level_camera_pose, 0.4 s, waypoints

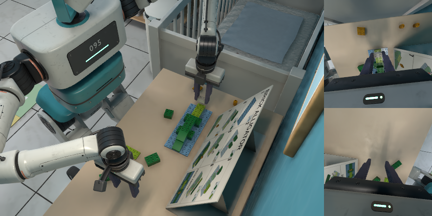R -141 859 361, 0 100 0, -87 0 49, 54. L 118 903 733, 0 100 0, 87 0 -48, 30. Base. Camera 977, -3 79 61, 100 4 0
R465715340500600500413500549054 L529726433500600500587500452030 B500500500

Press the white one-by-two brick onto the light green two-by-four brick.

R465715340500600500413501549054 L529727433500600500587500451021
